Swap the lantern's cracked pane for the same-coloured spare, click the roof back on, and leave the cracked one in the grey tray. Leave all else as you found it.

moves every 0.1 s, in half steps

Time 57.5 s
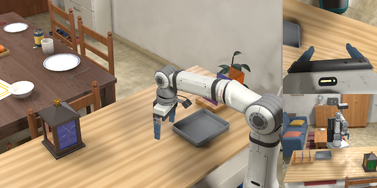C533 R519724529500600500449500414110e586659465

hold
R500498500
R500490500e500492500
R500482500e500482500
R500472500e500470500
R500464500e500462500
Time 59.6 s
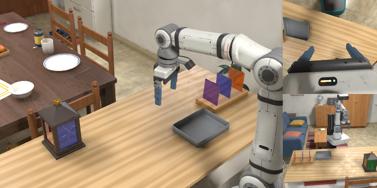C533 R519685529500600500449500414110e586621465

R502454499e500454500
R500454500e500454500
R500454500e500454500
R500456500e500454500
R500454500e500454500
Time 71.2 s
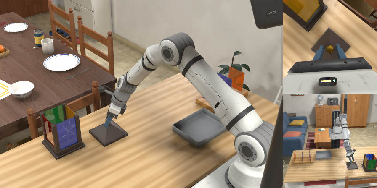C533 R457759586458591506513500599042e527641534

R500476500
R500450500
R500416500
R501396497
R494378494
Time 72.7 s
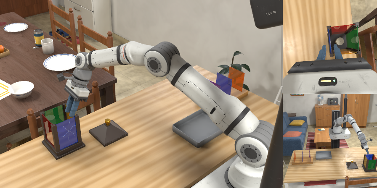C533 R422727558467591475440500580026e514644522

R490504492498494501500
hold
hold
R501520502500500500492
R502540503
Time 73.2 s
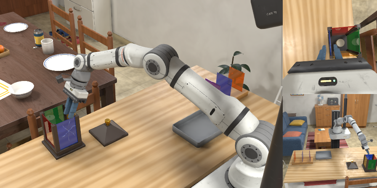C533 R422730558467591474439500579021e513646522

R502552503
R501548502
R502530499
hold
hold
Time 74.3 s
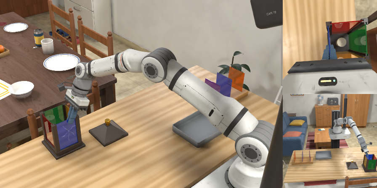C533 R422738558466591474439500579003e511650523

R500476500
R500450500
R500422500
R502412499
R502408499
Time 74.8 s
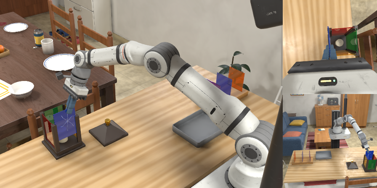C533 R422722558466591474439499579002e514645522

R500408500
R500408500
R501408502
R508406502
R522414505499500498500
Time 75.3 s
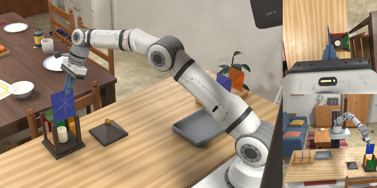C533 R423699559466591474439500579002e517638520

R562452516495500496500
R599498523491500494500
R625526530489500493500
R632530530490498492500
R631532529490498492500
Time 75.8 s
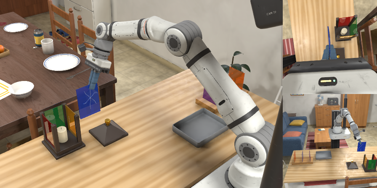C533 R450700565471590468439509579002e530625522

R631532529490498492500
R632532530489500490500
R632532530489500490500
R631532531490498492500
R631532531490498492500
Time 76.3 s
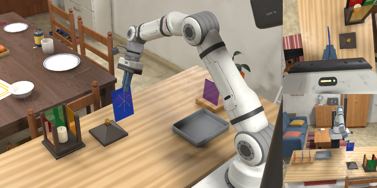C533 R483709573477589460439519577002e544619527

R632532530492498491500
R632532530492498491500
R632532530490498492500
R631532531489500490500
R631534531489500490500
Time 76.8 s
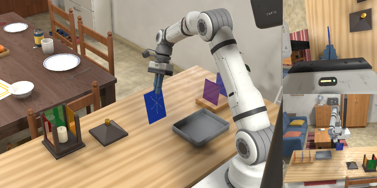C533 R516717580484586452441530575002e556619534

R630534530490498492500
R632532530490498492500
R631530531490498492500
R631532531490500492500
R631534531492498491500
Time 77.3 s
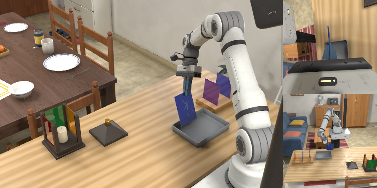C533 R549725588489583445442540571002e569625544

R630534530492498491500
R620534529492498491500
R585540520493500493500
R547544511
R517532504
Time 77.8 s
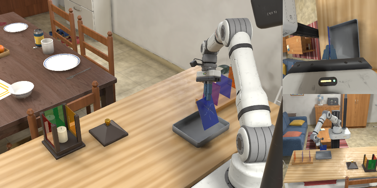C533 R571735593494580440444547569002e580634552

hold
hold
R500498500
R500500500
R502512496
R505526492498498501500
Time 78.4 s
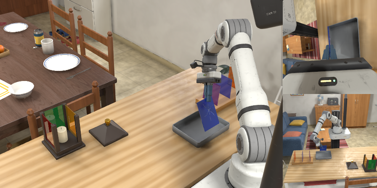C533 R571736593494580441444547569002e580635553

R505538490
R506542491
R506540491
R506534491500500500534
R503520493
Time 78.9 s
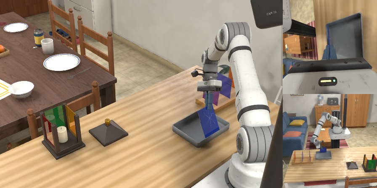C533 R573746591494580440443547568002e581639556

hold
R500500500
hold
hold
R498502501502498499500
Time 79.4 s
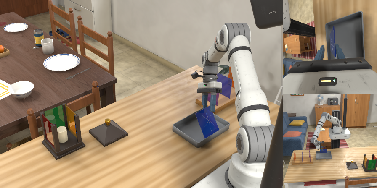C533 R573747591494580440443547568037e581640556

R494518513512494493500
R485536526522488486500
R481550533529484479500
R482556535531482478500
R485554533529486482500
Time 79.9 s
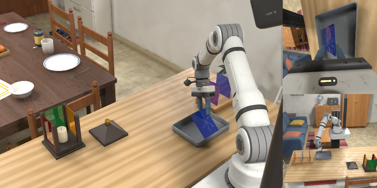C533 R570756597510589456442542570037e574641556

R488552526523488488500
R490550522520490490500
R489548521520492490500
R485532521515496493500
R484516520508498497500
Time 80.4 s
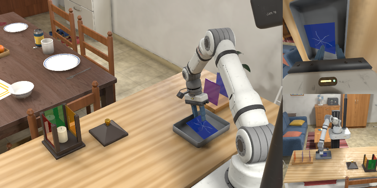C533 R566768603522594472440535572037e567646557

R491504515
R497500507
hold
hold
R496474505
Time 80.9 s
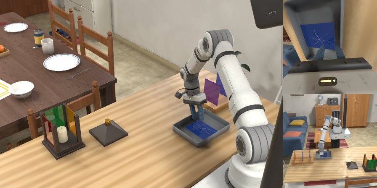C533 R565769605522594473440534572036e566647558

R494446509500500500494
R494410520501502502500
R502390529502510503500
R523382544508532509500
R544392555514556515500
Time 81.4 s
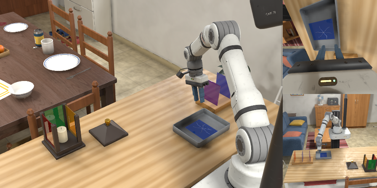C533 R567744612514596475450529582030e570637553

R563412567516568518500
R573434575517568520500
R570458570519570519500
R562476565519572519500
R558486563519572519500
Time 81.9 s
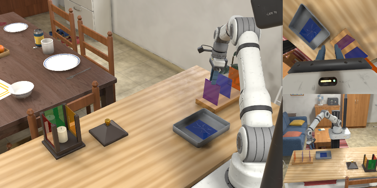C533 R583731630486599491505510599030e588633552

R563492567520572521500
R568496571522574519500
R571498571522574519500
R571498571519572519500
R569502568519566519500
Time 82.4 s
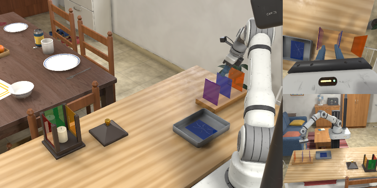C533 R601730648473594521563501577030e601636552

R554512551516550514500
R534520531510532508500
R513516513504514502500
R503506505
R500500500502500499500
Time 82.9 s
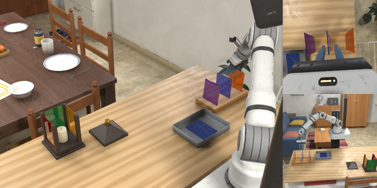C533 R607733653473591532577500563030e605639553

hold
hold
R497514499500500500494
R494526499
R493538497
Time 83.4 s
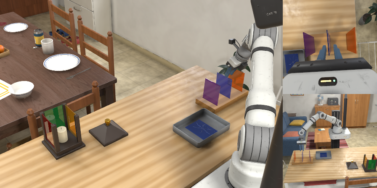C533 R606737653473591533578500563024e605640554

R496538498
R499536498
R500530500
R500520500
hold
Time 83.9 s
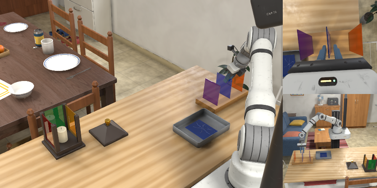C533 R606744653473591533577500563024e605644556

hold
R502498499500500500476
R500500500
hold
hold
hold
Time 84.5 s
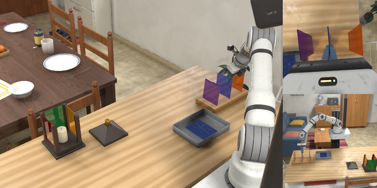C533 R606744653473591533577500563003e605644556

hold
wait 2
R500476500
R500452500
R500426500
R501412497
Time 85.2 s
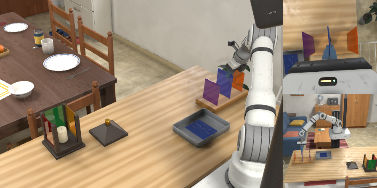C533 R606736653473591533577500563002e604640554

R500390500
R500374500
R494364499
R483370492500496500500
R449398475500488500500
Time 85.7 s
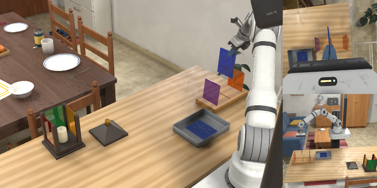C533 R604705653473591532577500564002e602627546

R414432457500478500500
R387466444500472500500
R379484439499470498500
R376496438499470498500
R376498438499470498500
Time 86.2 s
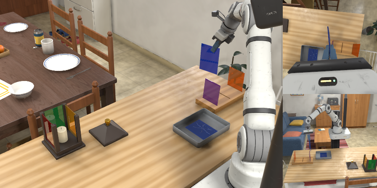C533 R578696639468591526561499579002e591615536

R375498437500472500500
R377496436500472500500
R377496436500470500500
R378498437499470498500
R378498437499470498500
